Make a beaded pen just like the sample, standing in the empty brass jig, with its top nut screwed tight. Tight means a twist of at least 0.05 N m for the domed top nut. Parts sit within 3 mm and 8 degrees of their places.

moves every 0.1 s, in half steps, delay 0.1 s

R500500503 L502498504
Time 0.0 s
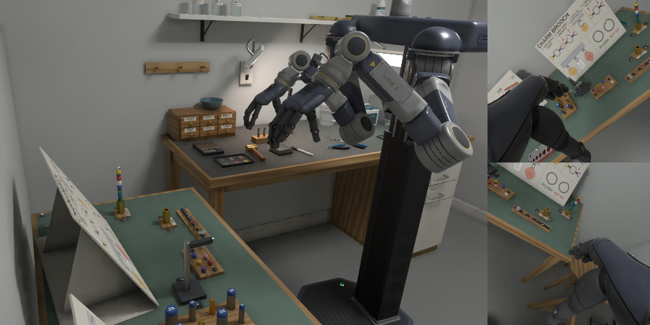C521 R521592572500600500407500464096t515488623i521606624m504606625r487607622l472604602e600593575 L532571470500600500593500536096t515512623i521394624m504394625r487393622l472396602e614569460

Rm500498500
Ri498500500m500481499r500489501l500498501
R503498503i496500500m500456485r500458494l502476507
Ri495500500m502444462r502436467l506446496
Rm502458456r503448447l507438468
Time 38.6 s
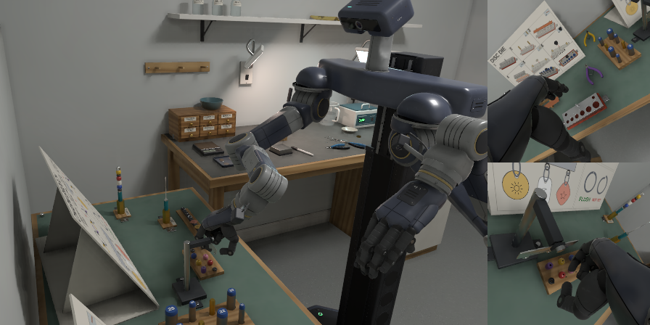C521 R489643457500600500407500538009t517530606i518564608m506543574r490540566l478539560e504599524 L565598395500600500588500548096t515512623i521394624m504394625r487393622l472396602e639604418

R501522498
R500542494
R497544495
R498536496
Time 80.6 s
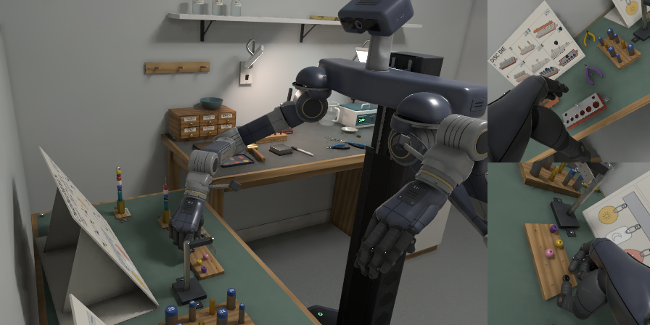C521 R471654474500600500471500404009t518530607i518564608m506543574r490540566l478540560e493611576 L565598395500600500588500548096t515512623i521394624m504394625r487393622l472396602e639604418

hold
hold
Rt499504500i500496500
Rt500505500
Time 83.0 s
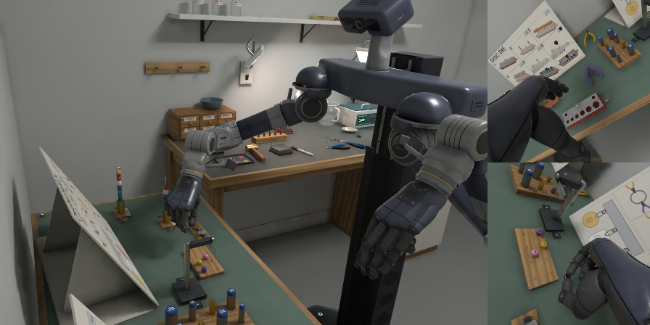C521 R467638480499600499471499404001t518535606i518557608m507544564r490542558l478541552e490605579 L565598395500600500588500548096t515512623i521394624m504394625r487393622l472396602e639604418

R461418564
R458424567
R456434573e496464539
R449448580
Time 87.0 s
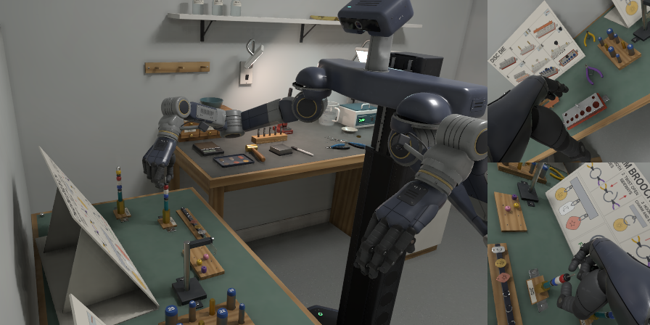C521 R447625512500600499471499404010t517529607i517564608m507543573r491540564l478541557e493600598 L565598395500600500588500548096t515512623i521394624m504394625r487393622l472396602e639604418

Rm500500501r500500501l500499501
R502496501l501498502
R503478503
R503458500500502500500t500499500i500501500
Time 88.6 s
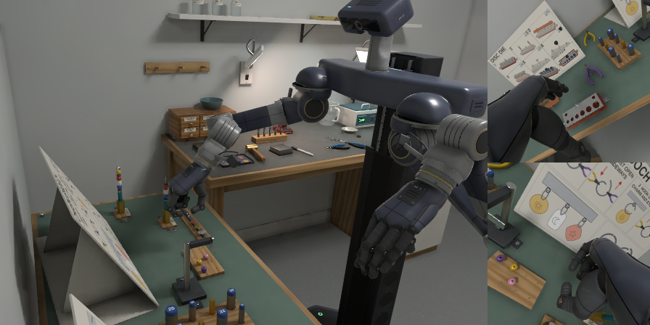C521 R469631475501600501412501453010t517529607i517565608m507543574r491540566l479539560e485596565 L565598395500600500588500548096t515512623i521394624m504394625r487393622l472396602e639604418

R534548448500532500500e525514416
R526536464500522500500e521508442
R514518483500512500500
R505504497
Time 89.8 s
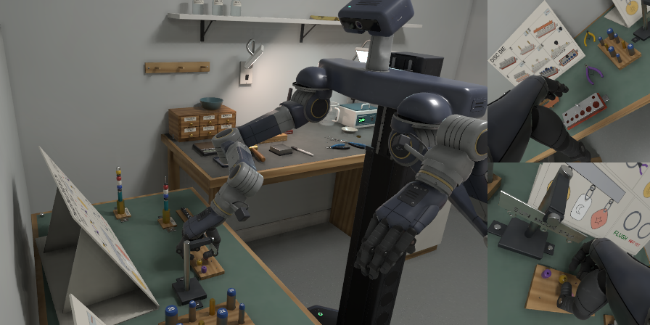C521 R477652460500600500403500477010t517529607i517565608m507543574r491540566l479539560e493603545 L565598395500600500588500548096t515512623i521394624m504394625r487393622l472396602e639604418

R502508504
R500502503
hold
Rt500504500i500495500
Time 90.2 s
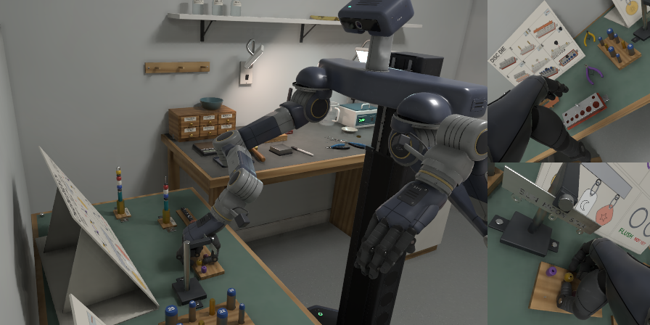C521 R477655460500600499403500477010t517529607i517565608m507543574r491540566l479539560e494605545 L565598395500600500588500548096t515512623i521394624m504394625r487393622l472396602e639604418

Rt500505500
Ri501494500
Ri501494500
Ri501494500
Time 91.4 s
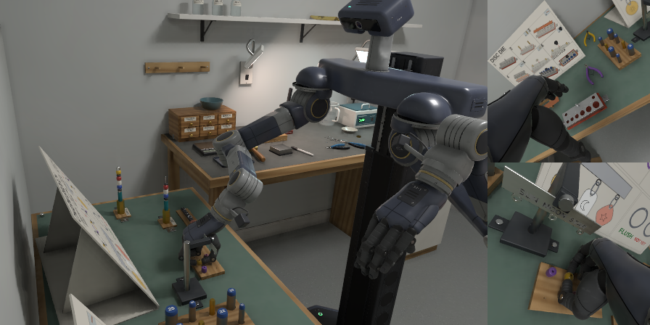C521 R477655460500600499403500477002t518534606i519558608m507543569r490540561l479539555e494605545 L565598395500600500588500548096t515512623i521394624m504394625r487393622l472396602e639604418

R500496503
R500486503m500501498r499501498l500501498
R500470506
R495448515e485474508
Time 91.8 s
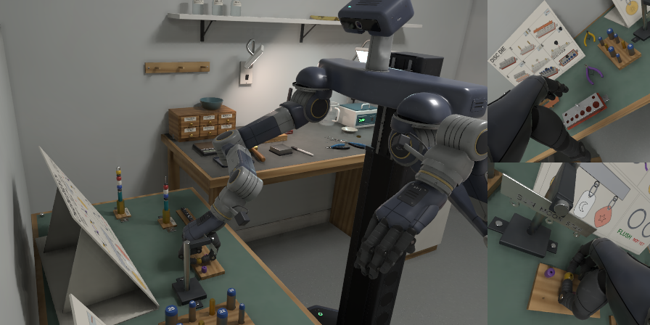C521 R477653460500600499403500477002t518534606i519558608m507544566r490540558l479540553e493604545 L565598395500600500588500548096t515512623i521394624m504394625r487393622l472396602e639604418

R487432528500496500500m500501499r500502499l500501499
R474428549500492500500
R464428567500490500500
R459426573501488498500e474472570
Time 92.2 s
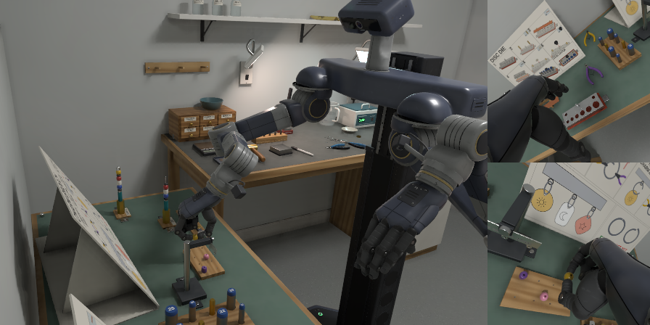C521 R473638468500600499404499474003t518534606i519558608m507545565r490542557l478541552e489599552 L565598395500600500588500548096t515512623i521394624m504394625r487393622l472396602e639604418

R460430574501488498500e478468571
R459434575500488500500e486474575
R456438578500486500500e493480579
R454446584500486500500e499484584
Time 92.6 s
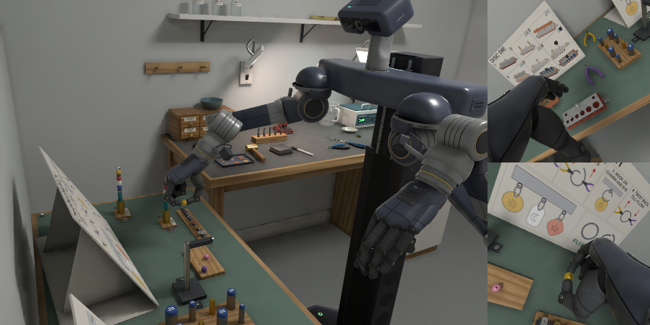C521 R463623484500600499407500464003t518534606i519558608m507545565r490542557l478542552e485593568 L565598395500600500588500548096t515512623i521394624m504394625r487393622l472396602e639604418

R450456589500484500500
R449468593500482500500
R449478590500480500500
R459490575500484500500e520502562
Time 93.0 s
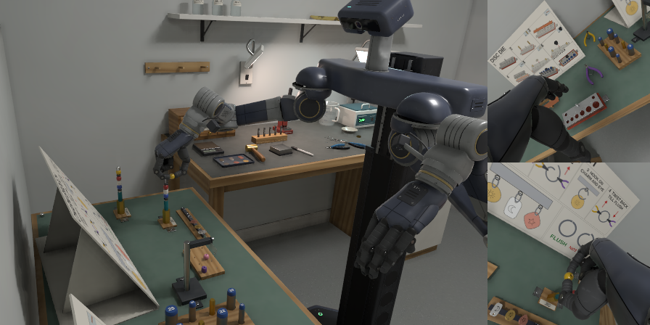C521 R452614504500600499412499452003t518534606i519558608m507545565r490542557l478542552e486592588 L565598395500600500588500548096t515512623i521394624m504394625r487393622l472396602e639604418

R470496556500488500500
R485498529
hold
R502500501
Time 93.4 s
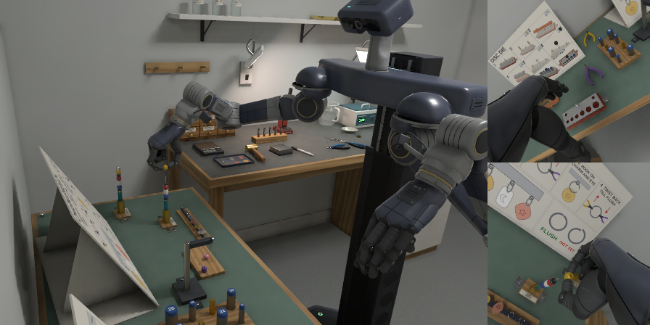C521 R447613514500600499416499446003t518534606i519558608m507545565r490542557l478542552e490593598 L565598396500600500588500548096t515512623i521394624m504394625r487393622l472396602e639604418

hold
hold
hold
R502508501499500507500
R503516497497500516500
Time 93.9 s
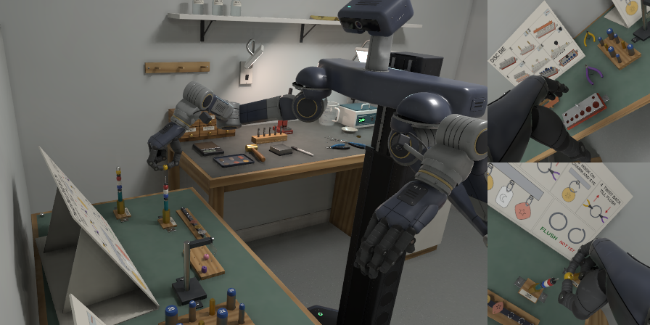C521 R447614514499600499416499446003t518534606i519558608m507545565r490542557l478542552e490593598 L565598395500600500588500548096t515512623i521394624m504394625r487393622l472396602e639604418

R503518497495500515500
R504516498495500512500
R503514500498498509500
R502510501
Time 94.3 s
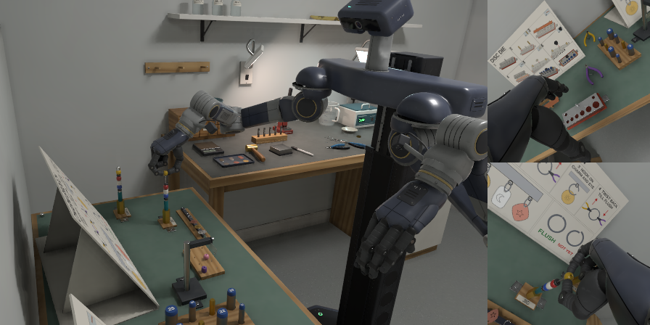C521 R447618513489599497417489446003t518534606i519558608m507545565r490542557l478542552e493597600 L565598395500600500588500548096t515512623i521394624m504394625r487393622l472396602e639604418

R502512501500500500500
R502514501
R502518501
R503520503
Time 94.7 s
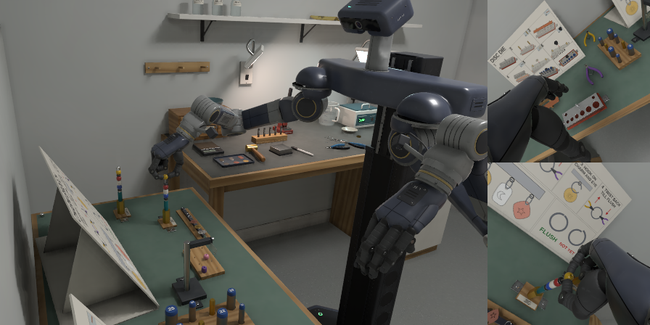C521 R447622513489599497417489446003t518534606i519558608m507545565r490542557l478542552e494600601 L565598395500600500588500548096t515512623i521394624m504394625r487393622l472396602e639604418

R503514503
hold
hold
Rt500502500i500497499
Rt500501500i500499500
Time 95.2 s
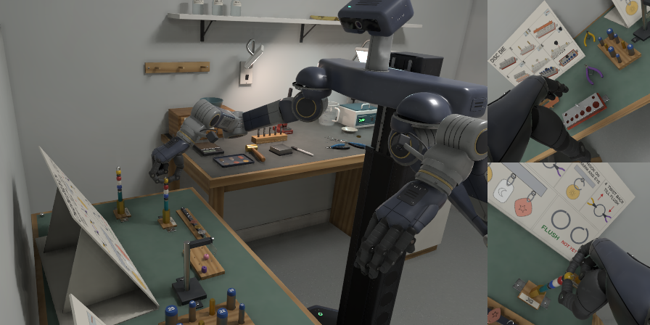C521 R447623513488599497417488446003t518534606i519558608m507545565r490542557l478542552e495602601 L565598395500600500588500548096t515512623i521394624m504394625r487393622l472396602e639604418

Rt500499500i500501500
Rt500498501i500502500
Rt500496500i500503499
Rt500495500i500504500
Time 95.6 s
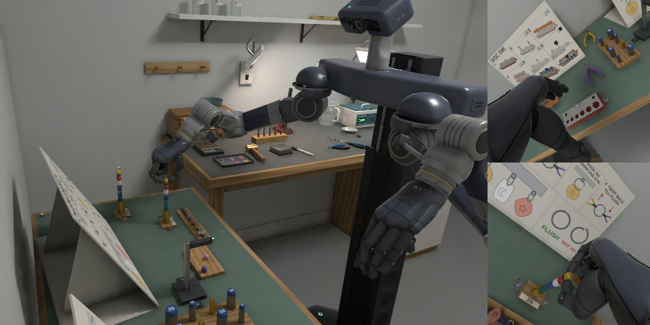C521 R447623513488599497417488446005t518533606i519560608m507545565r490542557l478542552e495602601 L565598395500600500588500548096t515512623i521394624m504394625r487393622l472396602e639604418

Rt500497499i500505500m500500501r500500501l500500501
Ri499503500m500499505r500498503
R500494503i499502500m500500506r500497504l501497503
R500474503m500500506r500497504l501498504e490480499
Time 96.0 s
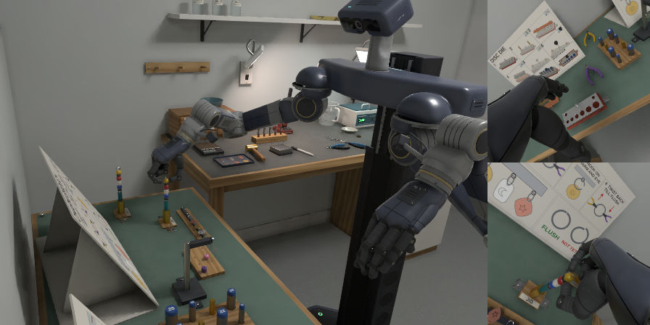C521 R447624513489599497417489446011t518528606i518564608m507545566r490542558l478542553e495602601 L565598395500600500588500548096t515512623i521394624m504394625r487393622l472396602e639604418

R502456501501500498500m500499505r500498503l500499502e483466496
R502452501503500487500r500500502l500500502
R499454502507500477500r500500502l500500502
R500452500506500484500
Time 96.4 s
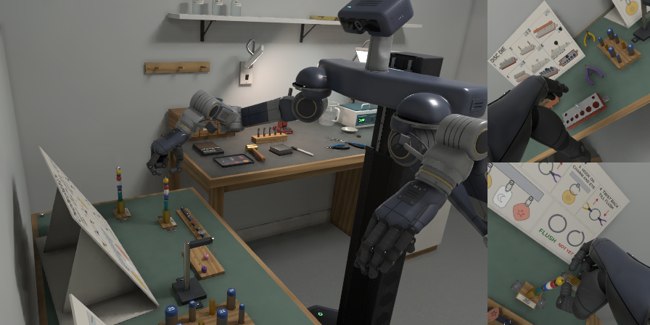C521 R447616513493600498416493446011t518528606i518565608m507543573r490539563l478540556e492596600 L565598395500600500588500548096t515512623i521394624m504394625r487393622l472396602e639604418

R502450501r500500502l500500502
R503468503r500501501l500500502
R503488503r500501501
Rr500501501
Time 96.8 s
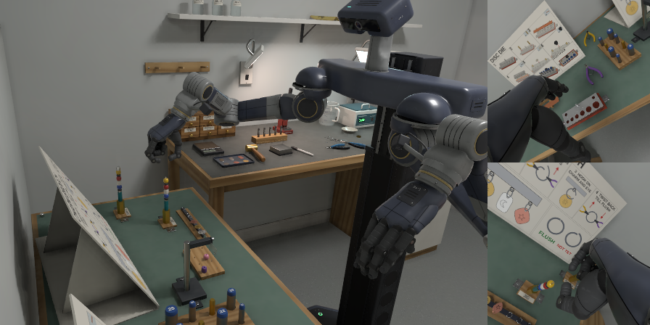C521 R447607513500600500416500446011t518528606i518565608m507543574r490539565l478539559e488589596 L565598395500600500588500548096t515512623i521394624m504394625r487393622l472396602e639604418

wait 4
R500500503
hold
R502500501
hold
hold
B503498500
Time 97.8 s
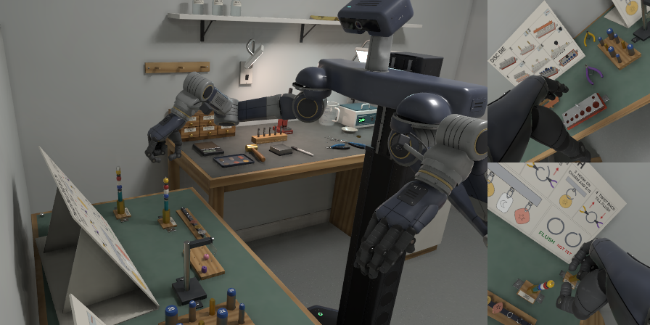C521 R447607513500600500416500446011t518528606i518565608m507543574r490540566l478539560e488589596 L565598395500600500588500548096t515512623i521394624m504394625r487393622l472396602e639604418

B511491499
B522482499
B533474499
B540468498
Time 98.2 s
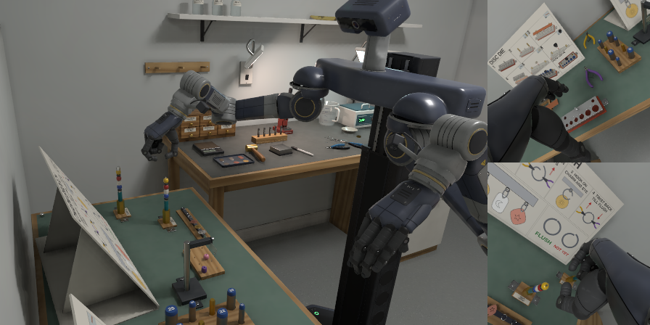C521 R443606514499600501416500446011t518528606i518565608m507543574r490540566l478539560e482589597 L560598396499600501588500548096t515512623i521394624m504394625r487393622l472396602e633604419

B543465497
B543466498
B539469498
B531475498
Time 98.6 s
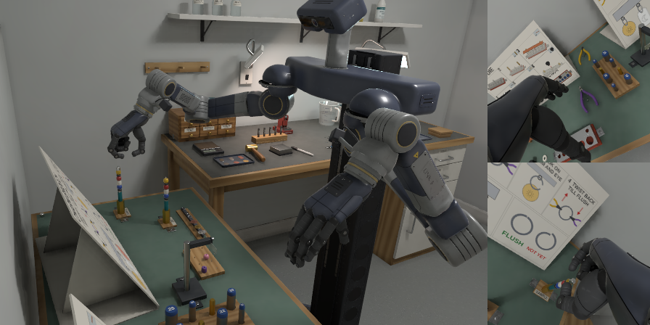C521 R417608520500600500416500446011t518528606i518565608m507543574r490540566l478539560e459589602 L534598401500600500588500547096t515512623i521394624m504394625r487393622l472396602e609604423

B521483499
B510492500
hold
hold
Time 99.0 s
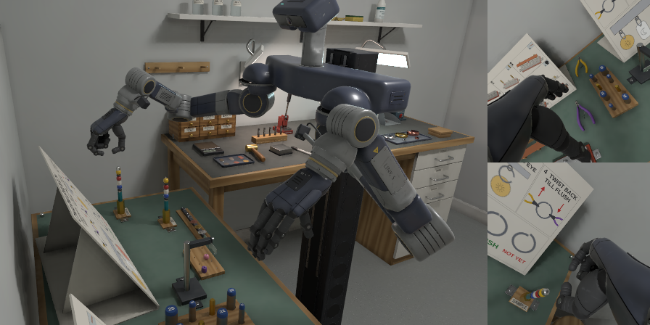C521 R404608523500600500416500446011t518528606i518565608m507543574r490540566l478539560e447589606 L520598404501600500589499547096t515512623i521394624m504394625r487393622l472396602e596604425

R503498500500500500500
hold
hold
hold
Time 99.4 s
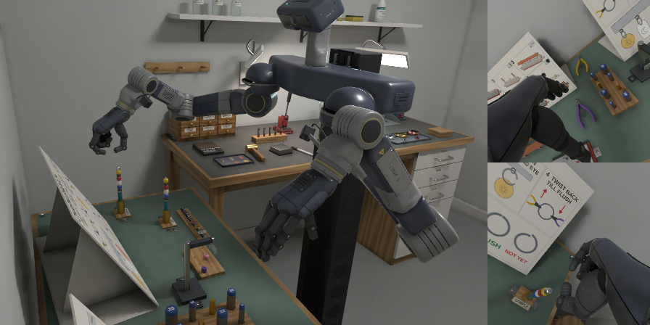C521 R405607522500600500416500446011t518528606i518565608m507543574r490540566l478539560e447589605 L522598403500600500588500547096t515512623i521394624m504394625r487393622l472396602e596604425

hold
hold
hold
R482500500496510499500t500501501i500499500
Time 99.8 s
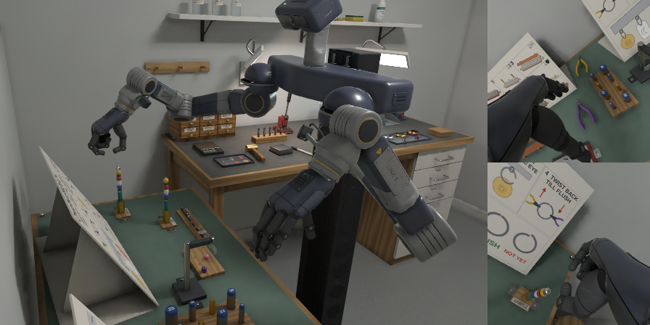C521 R405607523500600500416500446011t518528606i518565608m507543574r490540566l478539560e447589605 L522598404500600500588500547096t515512623i521394624m504394625r487393622l472396602e596604425

R459504496490522497500t499502500i500498499
R436516492484534494500t499500500i500499500
R420530492481540494500t500501500
R416542491481542494500e495516469
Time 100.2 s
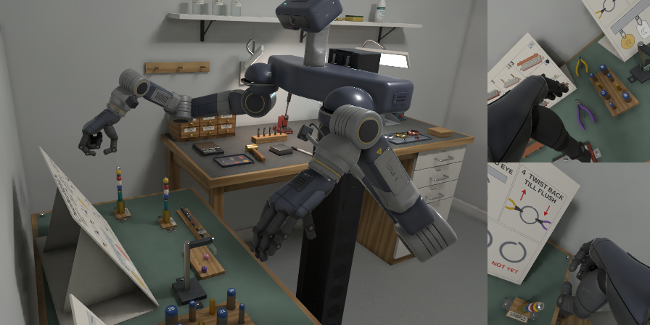C521 R396609521503600493408500460009t517530606i518564607m507543574r490540566l478539560e446590602 L522598404500600500588500547096t515512623i521394624m504394625r487393622l472396602e596604425

R417550492481540494500e496516468
R421556493480538499500e499524467
R426562491480538501500e500528466
R430568493482536503500
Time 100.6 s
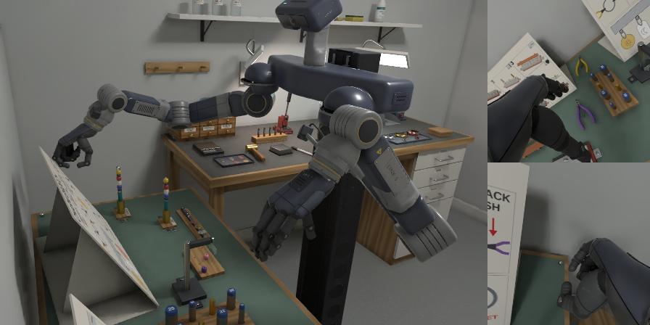C521 R378620518503597478401500490009t518530606i518564608m507543574r490540566l478539560e445595595 L522598404500600500588500547096t515512623i521394624m504394625r487393622l472396602e596604425

R433570492483534504500
R434570491486532504500
R438570492486530504500
R451558495487524502500
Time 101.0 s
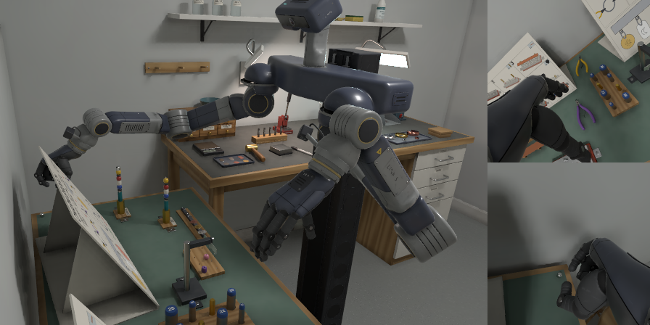C521 R362635516494594466401500516009t518530606i518564608m507543574r490540566l478539560e445600586 L522598404500600500588500547096t515512623i521394624m504394625r487393622l472396602e596604425

R466544497490518502500
R480522499495510503500
hold
hold
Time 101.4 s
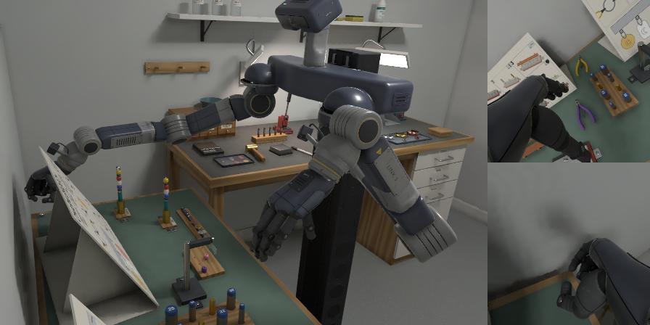C521 R353645514489591461404501529009t518530606i518564608m507543574r490540566l478539560e446602578 L522598404500600500588500547096t515512623i521394624m504394625r487393622l472396602e596604425

hold
R503518503
R503536503e502506494
R503546503
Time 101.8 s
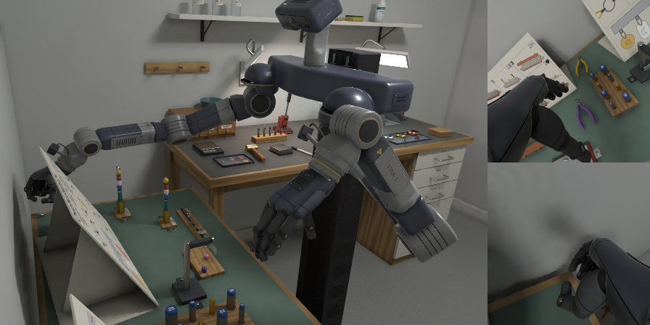C521 R353647515488591461404500529009t518530606i518564608m507543574r490540566l478539560e446602578 L522598404500600500588500547096t515512623i521394624m504394625r487393622l472396602e596604425

R503544503500502500500
R503534503
R502520501
R502510501
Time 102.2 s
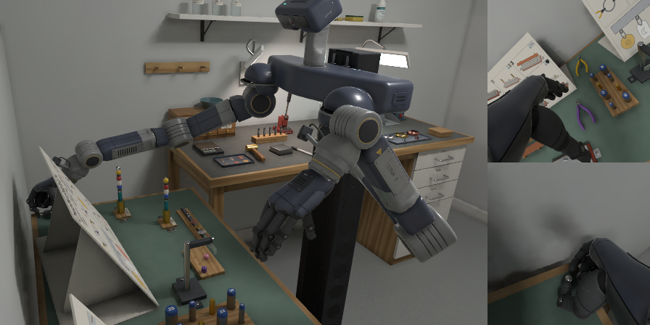C521 R353656515488591461405500530009t518530606i518564608m507543574r490540566l478539560e447605576 L522598404500600500588500547096t515512623i521394624m504394625r487393622l472396602e596604425

hold
hold
Rt500504500i501495500
R502500501
Ri501495500
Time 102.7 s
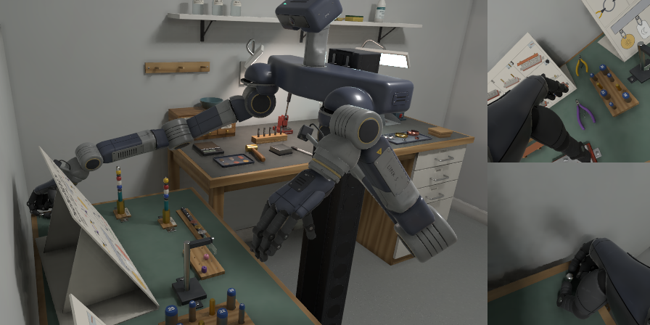C521 R353657515488591461405500530008t518531606i518563608m507543574r490540566l478539560e447605575 L522598404500600500588500547096t515512623i521394624m504394625r487393622l472396602e596604425

Rt499502500i500495500
Rt499502500i500495500
Rt500498500i500499500
Rt500501498i500498498m500500499r500500499l501500499
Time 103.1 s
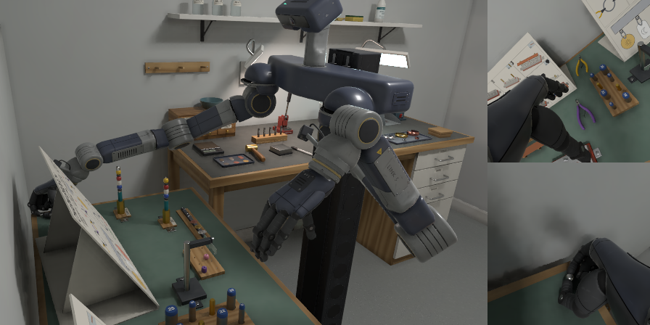C521 R353657514488591461405500530002t518534607i518558608m507543574r490540566l478539560e447605575 L522598404500600500588500547096t515512623i521394624m504394625r487393622l472396602e596604425

Rt501502498m500500497r500500497l501500497
Rt500504498i500496498
Rm500500497r500500497
Rm500500497r500500497l500500498
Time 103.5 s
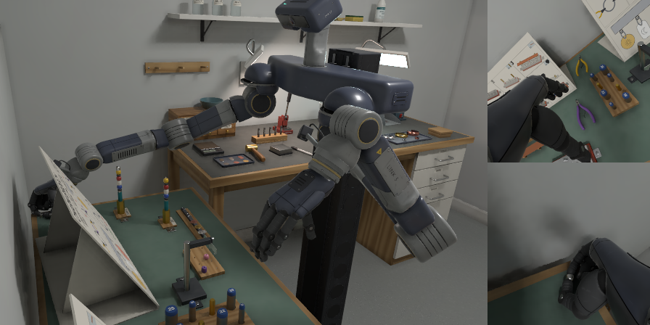C521 R353658514488591461405500530001t518534605i518557607m507543571r490540563l479539557e447605575 L522598404500600500588500547096t515512623i521394624m504394625r487393622l472396602e596604425

Rt500501500i500498499m500500497l500500498
Rr500501498l500501498
R503492503
R503480503
